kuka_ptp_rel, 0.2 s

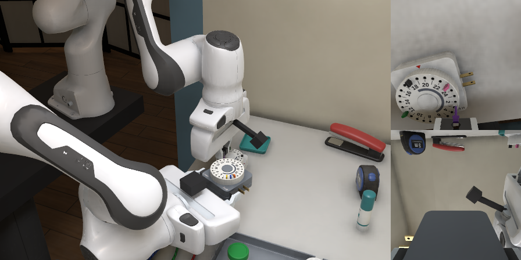R joints 6 45 18 95 112 59 -149, 714 36 132, 28 96 0, -96 28 0, 75. L joints 10 23 5 119 -3 38 -164, 629 205 74, 0 0 -100, -3 -100 0, 5. Camera 1074 -588 757, -45 69 -56, 85 53 -2

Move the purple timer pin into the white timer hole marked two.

R: GRIP(64.5)
L: PTP_REL {A1 -0.04, A2 0.52, A3 -0.01, A4 0.03, A5 -0.10, A6 -0.54, A7 0.03}
L: GRIP(0.0)
